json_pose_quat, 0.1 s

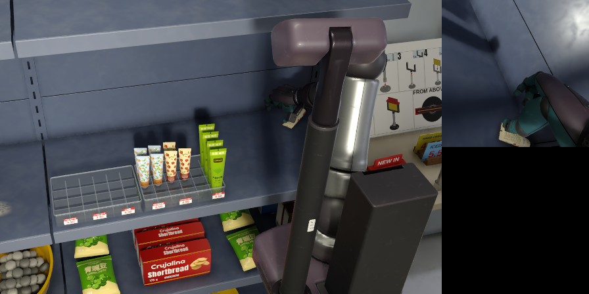R 605 -73 918, 37 -9 -92, 78 56 26, 32, tips 15 14 125, 15 80 125, 6 44 74, -10 40 66, -22 39 60. Base. Camera -769 577 1967, 74 -25 -62, -29 -96 4
{"arm": {"position": [0.605, -0.073, 0.918], "rotation": [0.189, 0.464, 0.864, 0.051], "gripper": 0.032, "thumb": [0.015, 0.014, 0.125], "index": [0.015, 0.080, 0.125], "middle": [0.006, 0.044, 0.074], "ring": [-0.010, 0.040, 0.066], "little": [-0.022, 0.039, 0.060]}, "base": [0.000, 0.000, 0.000]}

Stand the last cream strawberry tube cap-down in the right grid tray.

{"arm": {"position": [0.633, -0.134, 0.910], "rotation": [0.250, 0.441, 0.859, -0.070], "thumb": [0.015, 0.015, 0.125], "index": [0.016, 0.080, 0.125], "little": [-0.021, 0.039, 0.059]}}
